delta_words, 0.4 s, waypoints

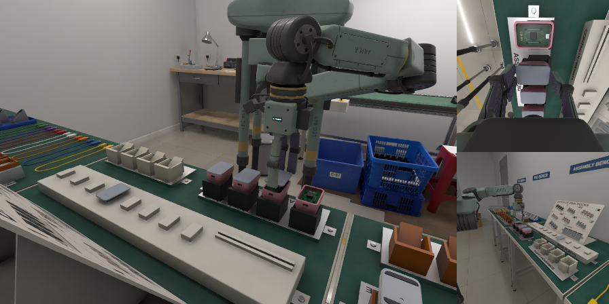R 107 237 453, 0 100 0, -52 0 -85, 63. Base. Camera 309, 0 39 92, 100 -1 0

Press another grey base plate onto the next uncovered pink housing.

R left 1 down 4 close 8 B500500500
